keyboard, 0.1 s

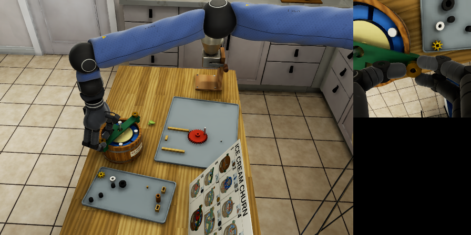R -261 831 776, 0 100 -1, -38 -1 -92, 13, tips 0 -20 158, 15 16 160, -15 16 159. Base. Camera 947, 1 67 74, 100 -1 0

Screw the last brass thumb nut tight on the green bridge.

> e10 x13
